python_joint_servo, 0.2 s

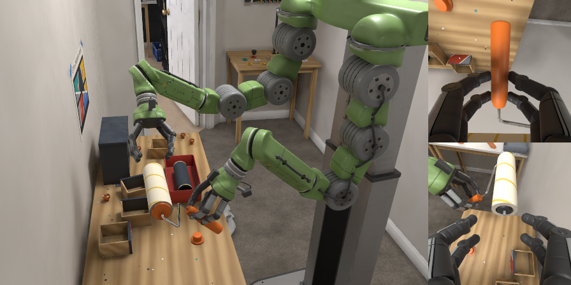R joints -3 20 48 53 98 -133 70, 605 12 358, 6 74 -67, 100 0 9, 68, tips 18 -42 146, 18 42 146, -18 43 146, -18 -42 146. L joints -5 -8 14 125 142 114 52, 519 160 240, 61 -5 -79, 9 100 0, 21, tips 19 18 146, 18 -19 146, -18 -18 146, -18 18 146. Torso joints 784. Base. Camera 763 1011 938, -28 -83 -48, -95 31 1
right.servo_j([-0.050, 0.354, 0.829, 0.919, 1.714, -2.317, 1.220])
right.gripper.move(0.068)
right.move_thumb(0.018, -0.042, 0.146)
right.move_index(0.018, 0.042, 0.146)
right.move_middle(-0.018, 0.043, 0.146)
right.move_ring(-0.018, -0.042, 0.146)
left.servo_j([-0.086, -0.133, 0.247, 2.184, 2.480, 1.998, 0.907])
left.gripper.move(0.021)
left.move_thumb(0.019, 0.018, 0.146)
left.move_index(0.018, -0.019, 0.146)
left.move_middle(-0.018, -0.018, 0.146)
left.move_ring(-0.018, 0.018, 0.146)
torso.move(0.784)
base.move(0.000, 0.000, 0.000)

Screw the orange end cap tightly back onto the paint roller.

right.servo_j([-0.051, 0.293, 0.823, 0.981, 1.684, -2.436, 1.038])
right.gripper.move(0.069)
left.servo_j([-0.086, -0.138, 0.258, 2.186, 2.477, 2.002, 0.905])
left.gripper.move(0.006)
left.move_thumb(0.019, -0.006, 0.135)
left.move_index(0.017, 0.015, 0.130)
left.move_middle(-0.019, 0.018, 0.126)
left.move_ring(-0.019, -0.018, 0.124)
torso.move(0.781)
